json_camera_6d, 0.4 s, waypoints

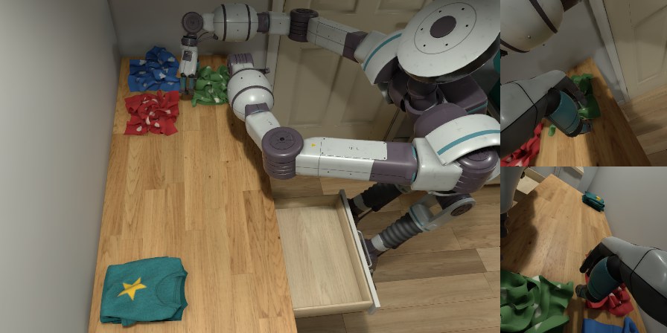R -241 -328 1658, -5 61 79, -21 77 -60, 31, tips 22 33 153, 30 85 155, 6 85 154. L -47 -313 1656, -4 61 79, 20 78 -59, 38, tips 21 -29 154, 30 -87 155, 6 -87 155. Base. Camera 2019, 5 -61 -79
{"right": {"position": [-0.241, -0.328, 1.658], "rotation": [0.976, 0.201, -0.089, -0.214, 0.769, -0.602], "gripper": 0.031, "thumb": [0.022, 0.033, 0.153], "index": [0.030, 0.085, 0.155], "middle": [0.006, 0.085, 0.154]}, "left": {"position": [-0.047, -0.313, 1.656], "rotation": [0.978, -0.135, 0.160, 0.205, 0.779, -0.593], "gripper": 0.038, "thumb": [0.021, -0.029, 0.154], "index": [0.030, -0.087, 0.155], "middle": [0.006, -0.087, 0.155]}, "base": [0.000, 0.000, 0.000]}

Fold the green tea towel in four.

{"right": {"position": [-0.235, -0.304, 1.677], "rotation": [0.992, 0.124, -0.038, -0.122, 0.785, -0.607], "gripper": 0.032, "thumb": [0.021, 0.032, 0.153], "index": [0.030, 0.085, 0.155], "middle": [0.006, 0.084, 0.154]}, "left": {"position": [-0.055, -0.322, 1.705], "rotation": [0.984, -0.108, 0.144, 0.173, 0.786, -0.593], "gripper": 0.038, "thumb": [0.021, -0.029, 0.154], "index": [0.030, -0.087, 0.155], "middle": [0.006, -0.087, 0.155]}, "base": [0.000, 0.000, 0.000]}
